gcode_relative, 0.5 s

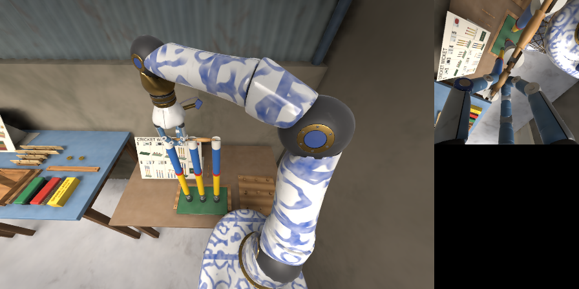R 344 293 564, 0 -1 -100, -100 0 0, 7, tips 0 -24 146, 5 2 147, -5 1 147. Base. Camera 18 153 918, 66 2 -75, 2 -100 0

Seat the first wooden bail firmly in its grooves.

G91 G1 X1.6 Y-2.2 Z1.2 A0.0 B0.0 C0.0 S13.0
